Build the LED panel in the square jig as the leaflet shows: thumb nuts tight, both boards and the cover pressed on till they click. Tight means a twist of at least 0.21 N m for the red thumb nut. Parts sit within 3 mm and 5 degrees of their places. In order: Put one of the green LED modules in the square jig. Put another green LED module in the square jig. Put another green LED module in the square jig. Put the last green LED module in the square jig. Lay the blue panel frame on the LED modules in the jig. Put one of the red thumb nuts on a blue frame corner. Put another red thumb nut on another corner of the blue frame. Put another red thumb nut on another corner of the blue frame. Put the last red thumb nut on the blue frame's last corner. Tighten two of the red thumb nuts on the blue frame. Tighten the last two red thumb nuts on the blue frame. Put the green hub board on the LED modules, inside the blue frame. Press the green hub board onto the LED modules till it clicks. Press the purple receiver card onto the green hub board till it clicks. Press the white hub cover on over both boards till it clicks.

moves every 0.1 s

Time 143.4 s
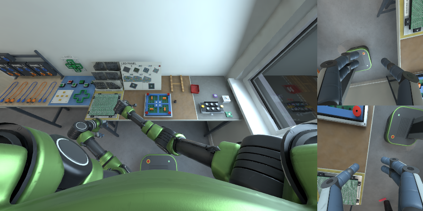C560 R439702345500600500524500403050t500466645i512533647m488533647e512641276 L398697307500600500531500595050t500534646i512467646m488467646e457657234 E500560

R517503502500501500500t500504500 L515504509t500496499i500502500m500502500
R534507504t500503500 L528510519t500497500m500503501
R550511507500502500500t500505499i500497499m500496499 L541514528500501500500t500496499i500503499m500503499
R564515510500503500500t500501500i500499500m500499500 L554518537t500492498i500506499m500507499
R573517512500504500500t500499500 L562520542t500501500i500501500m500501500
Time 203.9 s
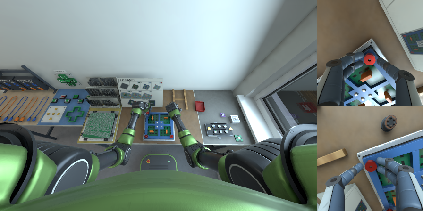C560 R529730359501600501474501403031t500475645i512523646m488523647e550656261 L474730359500600500567500574030t500524645i512477646m488477647e448656262 E500560

hold
R499500498499482501500t500502500i500498500m500498500 L499500500500481501500t500498500i500501500m500502500
R499501499499465501500t500510500i500495500m500495500 L499501500500465500500t500496500i500509500m500505500
R499500500500468500500t500505500 L500500501500468500500
R500499501502485500500t500499500i500495500m500495500 L501499501501486500500t500501500i500504500m500505500
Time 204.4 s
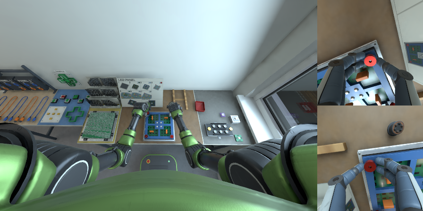C560 R529730359500600499500499400023t500479646i512520646m488520647e551656260 L474731359500600500545500589024t500522645i512482646m488480647e449656261 E500560

R500499499501513500500t500498500i500495500m500495500 L501499500501513500500i500504500m500505500
R500499499500535500500i500495500m500499500 L501499499500534500500t500499500i500501500m500501500
R500499500500551500500t500506498i500498499m500497499 L500499499500551500500t500494499i500504499m500503499
R500499501500562500500t500509497i500498498m500496498 L500499500500562500500t500490498i500507498m500504498
R501499500501569499500t500510497i500497498m500495498 L501499500500570499500t500493498i500505498m500503498
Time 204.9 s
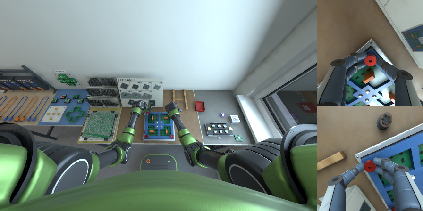C560 R529731359499600499457499410019t500479645i512515646m488517646e549656264 L474731359499600499579501561019t500521645i512484646m488484646e448655265 E500560

R501499500501574499500t500510497i500496498m500494498 L502499499500574499500t500493498m500503499
R501498499501575498500t500510497i500494498m500492497 L501499498500575499500t500493497i500505498m500504498
R501498499501576499500t500511497i500492498m500491497 L501499498500575499500t500491497i500506498m500506498
R501498498500575499500t500512496i500491497m500490496 L500499498499575499500t500490496i500508497m500507497
R501498498500575499500i500490497m500489496 L500498498499575499500m500507498
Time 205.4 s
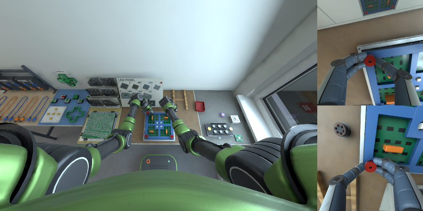C560 R529731359499600501402499481017t500482645i512515646m488517646e542650279 L474731359499600501596502472018t500519645i512484646m488484646e450649282 E500560

R501498498499575499500t500512495 L500498498498575500500t500489496i500509497m500508497
R501498498499576499500 L500498497499576500500t500487496i500510497m500509497
R500498498499576500500 L499498497499575500500
R500498498499576500500 L499498497499575501500m500509497
R500498498499575501500 L499498498499575501500
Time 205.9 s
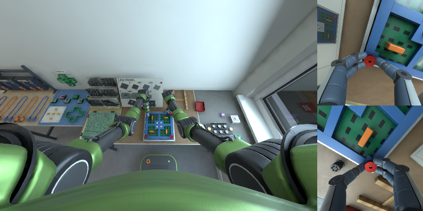C560 R529731358500600501436499577017t500482644i512515646m488517646e541641295 L474731358500600502523501403017t500519645i512485646m488484645e456641296 E500560

R500498498499575501500 L499498498499575501500
R500498498499576501500 L499498499499575501500
R500498498500576501500 L499498499499575501500
R499498499500576501500 L499498499500576502500
R499498499500576501500 L499498499500576502500
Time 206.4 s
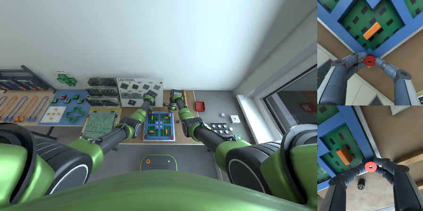C560 R529731358502600501545499589017t500482644i512515646m488517646e548643293 L474731358501600500419501441017t500519645i512485646m488484645e462643292 E500560

R499498499500576502500 L499498499500576501500
R499498499501576502500 L499498500500575501500
R499498499501576502500 L499498500500575501500
R499498499501577501500 L499498500501575501500
R499498499501577501500 L500498499501575501500
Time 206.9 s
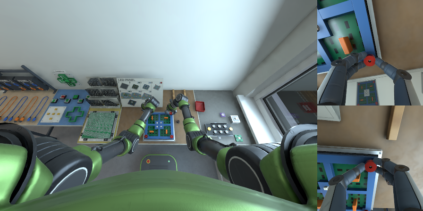C560 R529731358502600500599498515017t500482644i512515646m488516646e552652276 L474731359501600499405501532017t500518645i512484646m488484646e458652274 E500560

R499498499502577501500 L500498499501575501500
R499498499502574501500 L500498499502573501500
R500498500503569501500 L500498500502568500500
R500498500503563501500 L500498500502563500500
R499498501503547501500 L500498500502547500500
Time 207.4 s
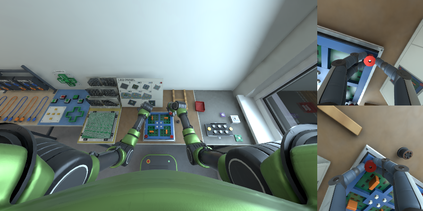C560 R529731358501600498564497423017t500481645i512515646m488516646e552656261 L474731359500600499478501598017t500519645i512485646m488484646e451656261 E500560

R499498501503528501500
hold
hold
hold
hold
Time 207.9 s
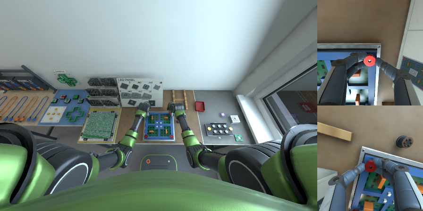C560 R529731359500600500536500407017t500481644i512515646m488516646e552657260 L474731359499600500510500599017t500518645i512484646m488484646e449656260 E500560

R499497500501498500500t500508498i500494498m500493498 L500498500500499499500t500492497i500507497m500506498
R499496500501494500500t500502500i500498500m500498500 L500497500500494499500t500498499i500502499m500502499
R499496499500478500500t500499500i500501500m500501500 L500497499500479500500t500501500i500499500m500499500
R499497499500462500500t500498500i500502500m500502500 L500497499500462500500t500503500i500498500m500498500
R500497499500447500500t500497499i500503499m500503499 L500497498500447500500t500504500i500497500m500497500
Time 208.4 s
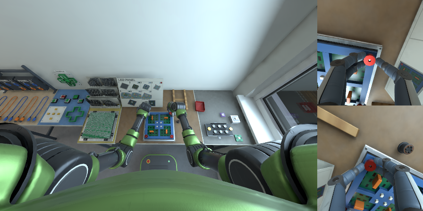C560 R529730359501600499559499419022t500479645i512517646m488518646e553656261 L474730359500600499485501599022t500521645i512482647m488482646e451656261 E500560

R500498499500436501500t500497499i500503499m500503499 L500498498500435500500t500504500i500497500m500497500
R500499499500428501500 L499499499501428501500i500497500m500497500
R499498499501425502500m500502500 L499499500501424501500i500498500
R499498499501423502500i500503501m500502501 L499499500501423501500i500497500
R499498499500423502500t500500501i500503501m500503501 L498498499500423501500m500498500
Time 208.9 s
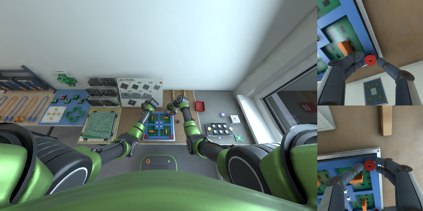C560 R529730359501600501600499507027t500476644i512520646m488521646e553653274 L474730359501600500408501539028t500524645i512478647m488479646e457653273 E500560

R499498499500423501500i500503501 L498498498500423501500
R499498498499424500500t500499501 L499498498499424501500
R500498497499424500500 L499499497499424501500
R500498497499424499500i500501500 L499499497499424500500
R500498497499423500500 L499498497499423500500
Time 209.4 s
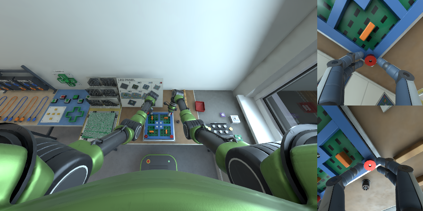C560 R529730358500600502551499586030t500476645i512523647m488523647e549644291 L474730359500600501416501446030t500524645i512477647m488477646e462643291 E500560

R500498498499423499500 L499498497499423500500
R500498498499423499500 L499498497499423500500
R501498498499424499500 L499498497499424499500
R501499498499424499500 L500498498499424499500
R501499498499424499500 L500499498499424499500
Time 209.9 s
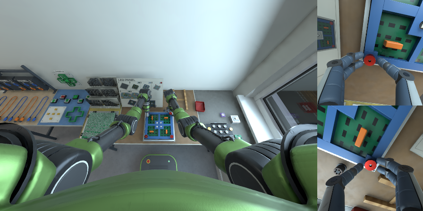C560 R529730358499600501448499585030t500475645i512523647m488523647e541641294 L474730358499600501508501400030t500524645i512477647m488477646e456640297 E500560

R501499498500423499500 L501499498500423499500
R501498499500423499500 L501499498500423499500
R501499499500423499500 L501498498500423499500
R501498499500424499500 L501498498500424499500
R501499499500424499500 L501499499500424499500
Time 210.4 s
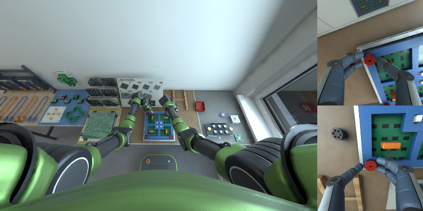C560 R529730359499600500400499494030t500475645i512523647m488523647e542650280 L474730359499600500592501460030t500524645i512477647m488477646e450649283 E500560

R501499499501424499500 L501499499501424499500
R501500499501424499500 L501499500501424499500
R500500499501425500500 L500500500502425499500
R500500500502435500500 L501500500502435499500
R501499501502457500500 L501500500502457499500
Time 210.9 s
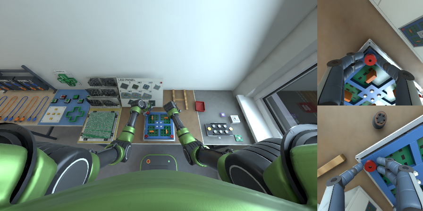C560 R529730359500600499462499407030t500475645i512523647m488523647e548656264 L474730359499600499576501565030t500524645i512477647m488477646e448655266 E500560

R501499501502478501500 L501499500502478499500
hold
L500499500
hold
hold
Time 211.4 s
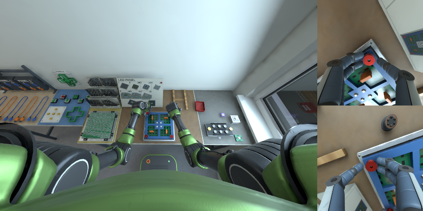C560 R529730359500600500474500403030t500475645i512523647m488523647e550656261 L474730359500600500567500574030t500524645i512477647m488477646e448656263 E500560

R499501498500482500500t500502500i500498500m500498500 L499500498500482501500t500499501i500503500m500501501
R498501498500466500500t500504500i500495500m500495500 L499501499500465501500t500491501i500505500m500504501
R499501499500468500500t500504500 L500501500500468500500t500496500i500505500m500504500
R500499501501485500500t500504500i500495500m500495500 L501499500501485499500t500494500i500505500m500506500
R500499500501512500500t500499500i500495500m500495500 L500499499500512500500t500500499i500505500m500506500
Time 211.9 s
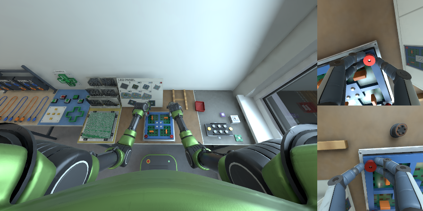C560 R529731359500600500502500400022t500479645i512518647m488518647e551656260 L474731360500600500543500590021t500520646i512481647m488481647e448656261 E500560

R500499499500534500500t500501500i500499500m500499500 L500499499500534500500i500501500m500505500
R500499499500551500500t500506498i500497498m500496498 L500500499500551500500t500493497i500504498m500503498
R500499500501563500500t500512496i500494497m500493497 L500500499500563500500t500487495i500508496m500505497
R501499500501570499500t500516494i500491496m500490496 L501499499500570499500t500482493i500512495m500507496
R501499500501574499500t500514495 L501499499500574499500t500484494i500510496
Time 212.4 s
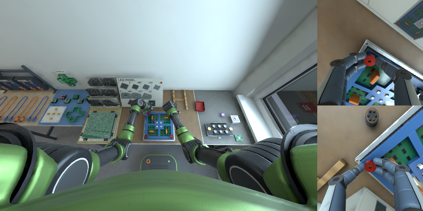C560 R529731359499600499432499426017t500481644i512515645m488516646e547655265 L474731359498600500594502535017t500518644i512484646m488484646e448655268 E500560

R501498499501575499500i500491497m500490497 L501498499500575498500i500510497
R501498499500575499500 L500498498500576499500m500508497
R500498499500575499500 L500498498499576499500t500486495m500509497
R500498499499576499500 L499498499499576500500
R500498498499576499500 L499498499498575500500
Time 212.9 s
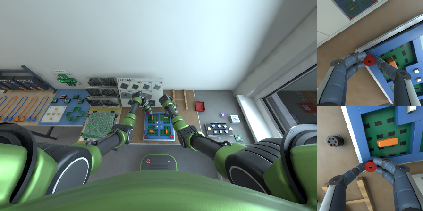C560 R529731359499600501403499523017t500482644i512515645m488516646e541648283 L474731359499600502576501435017t500518644i512483646m488484646e450648286 E500560

R500498498499575499500 L499498499499575500500
R500498498499575500500 L499498499499575500500
R500498498499575500500 L499498499499576501500
R500498498499576501500 L499498499499576502500
R499498498499576501500 L499498499499576502500
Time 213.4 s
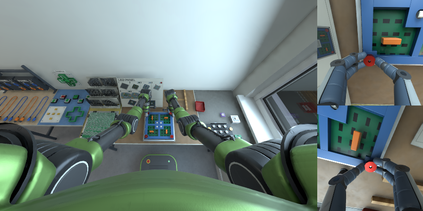C560 R529731358500600502463499593017t500482644i512515645m488516646e542640296 L474731358501600501491501400017t500518645i512483646m488484646e458639298 E500560

R499498499499575501500 L499498499500576502500
R499498499499575501500 L499498499500576502500
R499498499499575501500 L499498499500576502500
R499498498499575501500 L499498500500576502500
R499498499499575501500 L499498500501576502500
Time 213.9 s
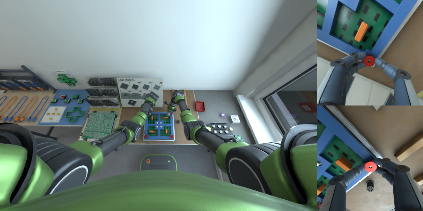C560 R528731358501600501563499578017t500482644i512515645m488516646e549645290 L473731358502600500409501459017t500518645i512483646m488484646e461644289 E500560

R499498499500576501500 L500498500501576502500
R499498499500576501500 L500498500501576502500
R499498499500576501500 L500498500501576501500
R500498499500575501500 L500498500502576501500
R500498499501575501500 L500498500502576500500
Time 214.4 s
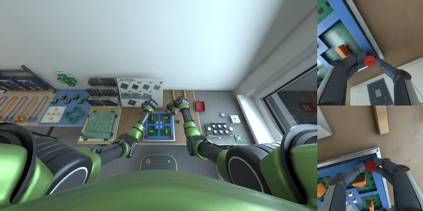C560 R529731359501600499596499472017t500482644i512515645m488516646e553653272 L474731359501600498427502568017t500518645i512483646m488484646e456653271 E500560

R500498499501573500500 L500498499502574500500
R500498499502568500500 L500498500503569500500
R499498500502562500500 L500498500503563500500
R499498501502546501500 L500498501503547500500
R499498501502527501500 L499497501503528500500
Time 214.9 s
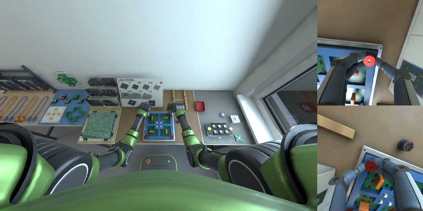C560 R529731359500600499541499409017t500482644i512515645m488516646e552656260 L474731359500600499504501600017t500517645i512483646m488484646e450656261 E500560

hold
R499498500501504500500 L500498501t500487495i500512496
hold
hold
hold
R500498499500498500500t500508497i500494498m500493498 L500497500501498500500t500491497i500508497m500506498
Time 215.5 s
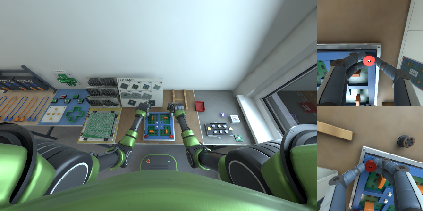C560 R528731359500600500536500407017t500482644i512516646m488516646e552657260 L474731360500600500511500599017t500517645i512483646m488484646e449656260 E500560

R500497499500494500500t500502500i500498500m500498500 L500497499500494500500t500498499i500502499m500501499
R500497498500479500500t500499500i500501500m500501500 L500496499500479500500t500501500i500499500m500499500
R500497498500462500500t500498500i500502500m500502500 L499496499500463500500t500502500i500498500m500498500
R499497498500447500500t500497499i500503499m500504499 L499497499500448500500t500503500i500497500m500497500
R499498499500437501500i500503500 L499498499501438500500t500503500i500496500m500496500
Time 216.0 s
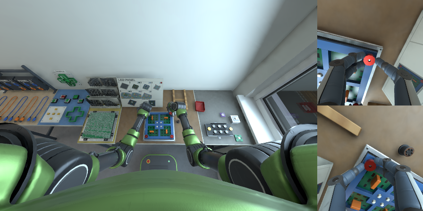C560 R529730359501600500565499424023t500478645i512518646m488518646e553656262 L474730359500600499477501597023t500521645i512480647m488481646e451656262 E500560

R499499499500430501500t500498500m500503500 L499499499501431500500t500503500m500497500
R499498500501426501500t500499500 L500499500501427500500
R499498500501424501500i500502500m500502500 L499498500501426501500m500499500
R499498499500424501500i500503500m500502500 L499498500501426501500t500501500i500499500m500499500
R499498498499424501500 L499498498500426501500
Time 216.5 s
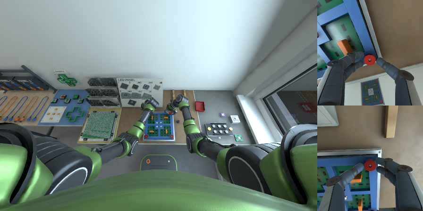C560 R528730359501600501600499505027t500477645i512520646m488522646e552652278 L473730359501600500410501543029t500523645i512477647m488478646e458651276 E500560

R500498497499425501500t500499501i500502501 L499499498500426501500t500501500m500499500
R500498497499425500500 L499499498499426500500
R500499497499425500500 L499498497499426500500
R500498498499424500500 L500498497499426500500
R500498498499424499500 L499498497499426500500
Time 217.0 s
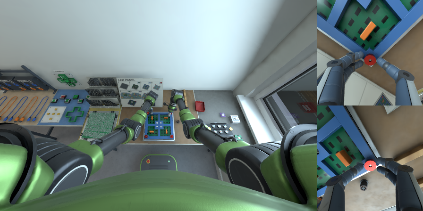C560 R529731358500600502534498594030t500475646i512523647m488523646e547643294 L474730359500600501424501435030t500524645i512477647m488477646e461642293 E500560

R500498498499425499500 L499498498499426500500
R501498498499425499500 L499498498499426499500
R501498498499425499500 L500498498499426499500
R501498498499425499500 L500499498500426499500
R500499498500424499500 L501499498500426499500
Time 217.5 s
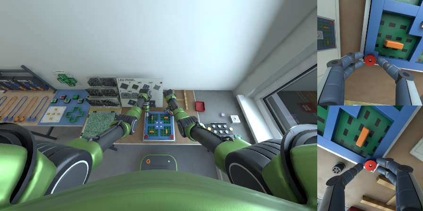C560 R529730358499600501434499575030t500475646i512523647m488523646e541642293 L474730358500600501518501402030t500524645i512477647m488477646e456641296 E500560

R501499498500424499500 L501498498500426499500
R501499499500424499500 L501498498499426499500
R501499499500425499500 L501498498499426499500
R501499499500425499500 L501499499500426499500
R501500499501425499500 L501500499500426499500
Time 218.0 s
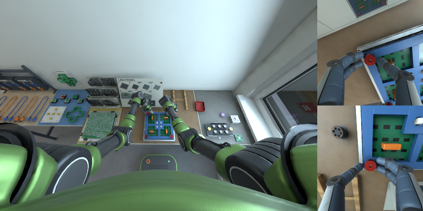C560 R529730359499600499402499479030t500475646i512523647m488523646e542651277 L474730359499600500594501466030t500524645i512477647m488477646e449650282 E500560

R501500499501435499500 L501500499501437499500
R501500499502457499500 L501500499501458499500
hold
R501500500501493500500
hold
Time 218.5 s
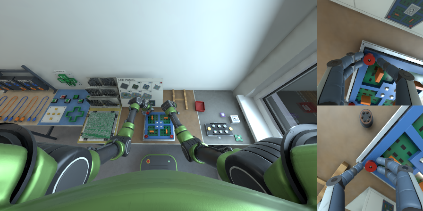C560 R529730359500600500430500428030t500475646i512523647m488523646e546654268 L474730360500600500597500523030t500524645i512477647m488477646e448654272 E500560

hold
R499500499500481500500t500504500i500496500m500498501 L500500499500481500500t500497500i500504500m500503500
R499500499500465500500t500505500i500494500m500496501 L500500499500465500500t500496500i500505500m500504500
R500500499500469500500t500505500m500496500 L500500499501469500500t500496500i500505500m500504500
R500499499501488500500t500505500i500494500m500494500 L501498499501488499500t500496500i500505500m500504500
